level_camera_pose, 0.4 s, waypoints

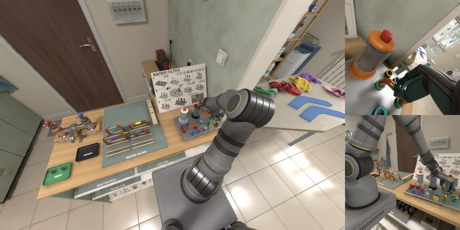R 294 625 483, 4 100 3, 95 -5 32, 7, tips 13 28 105, 18 48 106, 5 49 105. Base. Head -19 51. Camera 1546, 0 78 63, 100 0 0
R574656371504600503595495532007t500500500i500500500m500500500 B500500500 E500500

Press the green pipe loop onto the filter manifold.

R573660370503600503595496532000t506538477i498471483m500489494
